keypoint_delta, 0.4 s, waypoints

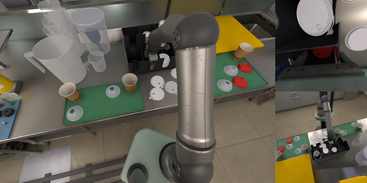R 85 605 588, -4 98 20, 20 21 -96, 97. Base. Head 20 60. Camera 672, 0 87 50, 100 0 0

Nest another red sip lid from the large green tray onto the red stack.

R509389462495502498503500500 B500500500
